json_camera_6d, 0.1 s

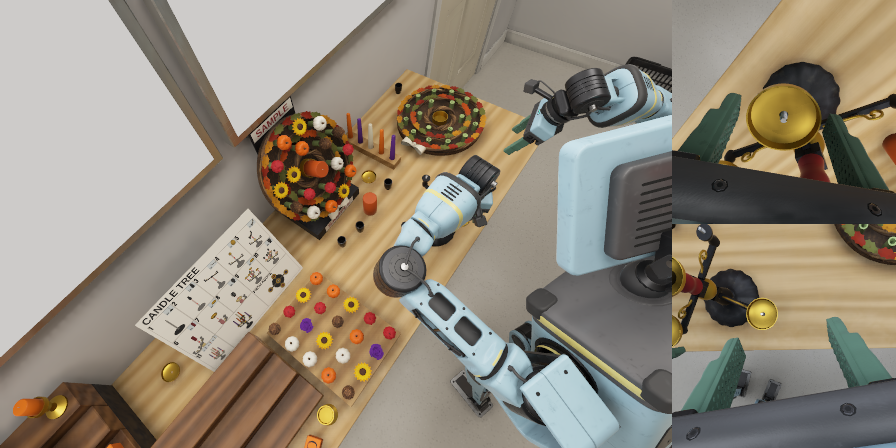R 479 -228 932, -28 26 92, 47 -80 37, 70. L 356 -19 992, 11 46 88, -98 -8 16, 70. Base. Camera 1113, -11 -46 -88
{"right": {"position": [0.479, -0.228, 0.932], "rotation": [-0.838, -0.536, -0.099, 0.469, -0.802, 0.370], "gripper": 0.070}, "left": {"position": [0.356, -0.019, 0.992], "rotation": [-0.147, 0.884, -0.444, -0.983, -0.081, 0.164], "gripper": 0.070}, "base": [0.000, 0.000, 0.000]}

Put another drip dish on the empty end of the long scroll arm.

{"right": {"position": [0.479, -0.228, 0.932], "rotation": [-0.838, -0.536, -0.099, 0.469, -0.802, 0.370], "gripper": 0.070}, "left": {"position": [0.352, -0.027, 0.977], "rotation": [-0.142, 0.885, -0.444, -0.984, -0.079, 0.158], "gripper": 0.070}, "base": [0.000, 0.000, 0.000]}
